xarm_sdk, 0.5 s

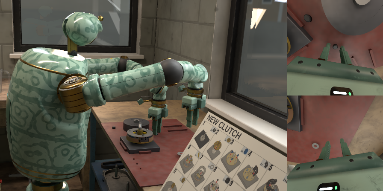R 590 -97 110, -1 0 -100, 86 51 0, 32. L 493 62 23, 0 0 -100, 70 71 0, 32. Base. Camera -57 -1375 571, 31 92 -24, 95 -30 5
right.set_servo_cartesian([589.9, -96.7, 109.5, -179.8, -0.4, 120.5])
right.set_gripper_position(248)
left.set_servo_cartesian([492.9, 61.6, 23.4, 179.9, -0.1, 135.4])
left.set_gripper_position(247)
base.move(0.0, 0.0, 0.0)

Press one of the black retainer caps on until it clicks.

right.set_servo_cartesian([589.8, -96.6, 109.5, -179.8, -0.4, 120.5])
left.set_servo_cartesian([492.9, 61.3, 19.4, 179.9, 0.0, 135.4])
left.set_gripper_position(54)
base.move(0.0, -0.1, 0.0)
